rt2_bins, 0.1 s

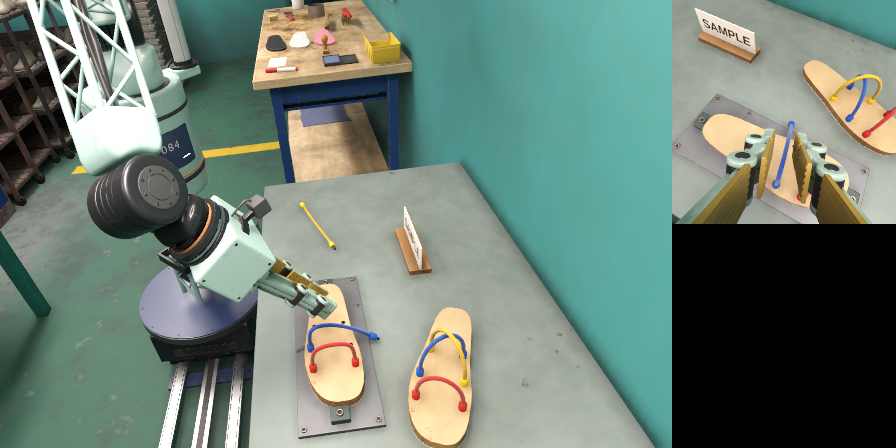R 904 -256 926, 26 52 -81, 90 -45 0, 24. Base. Camera 1294 -630 1465, -54 61 -59, 79 61 -9

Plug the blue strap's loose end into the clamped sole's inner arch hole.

0 132 133 122 128 128 125 220 128 128 128
